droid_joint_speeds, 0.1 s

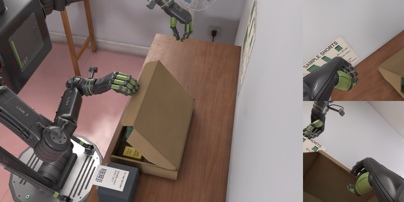R joints 58 16 -103 114 -52 -104 92, 469 16 222, 93 1 -37, 37 0 93, 30, tips 15 25 124, 22 69 125, 4 71 126, -12 69 122, -27 72 109. L joints 73 54 -55 94 64 -73 31, 589 287 283, 8 -8 -99, -99 8 -8, 4, tips 15 -37 124, 21 -56 125, 4 -57 125, -12 -57 122, -28 -59 109. Torso joints 410. Base. Camera 734 -756 1041, -17 66 -73, 97 25 0

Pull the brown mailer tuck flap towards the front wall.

[-0.21, 0.02, 0.05, 0.01, -0.20, 0.03, -0.08, 0.85, 0.000, 0.000, 0.000, 0.000, 0.000, 0.000, 0.000, 0.000, 0.000, 0.000, 0.000, 0.000, 0.000, 0.000, 0.000, 0.02, -0.01, 0.00, -0.01, 0.01, -0.02, -0.01, 0.96, 0.000, 0.000, 0.000, 0.000, 0.000, 0.000, 0.000, 0.000, 0.000, 0.000, 0.000, 0.000, 0.000, 0.000, 0.000, -0.008, 0.000, 0.000, 0.00]
